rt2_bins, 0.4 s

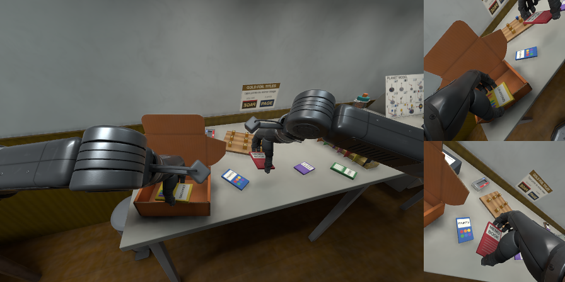R 529 -161 142, 0 0 -100, 100 9 0, 81, tips 14 -5 124, 22 90 125, 4 92 125, -12 86 122, -27 87 110. L 413 90 134, 0 0 -100, -99 14 0, 48, tips 15 -14 125, 20 -78 126, 4 -78 125, -13 -76 121, -27 -74 109. Base. Camera 181 1 447, 82 -1 -57, -1 -100 0

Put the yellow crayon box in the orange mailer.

0 128 128 128 128 128 128 79 129 128 129 128 128 128 128 128 128 128 127 128 128 128 128 128 128 128 128 128 128 166 128 128 128 128 128 128 128 128 128 128 128 128 128 128 128 121 152 125
